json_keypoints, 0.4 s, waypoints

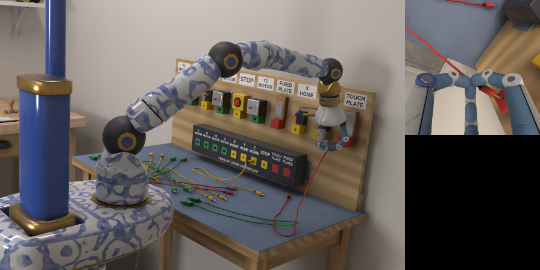R 658 -235 208, 24 2 -97, 97 5 24, 1, tips 0 -11 131, 8 1 135, -6 0 135. Base. Camera -678 -1105 582, 66 72 -23, 75 -66 7
{"arm": {"points": [628.7, -236.8, 324.3, 647.5, -235.4, 205.3, 668.0, -234.3, 210.5], "thumb": [0.0, -11.3, 131.4], "index": [8.1, 1.0, 134.7], "middle": [-6.2, -0.1, 134.6]}, "base": [0.0, 0.0, 0.000]}

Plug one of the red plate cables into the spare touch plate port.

{"arm": {"points": [636.6, -236.2, 324.9, 656.0, -234.8, 206.1, 675.4, -233.7, 210.9], "thumb": [0.0, -10.6, 131.0], "index": [-1.6, -0.8, 128.7], "middle": [2.9, -2.0, 128.6]}, "base": [-0.1, 0.0, 0.000]}
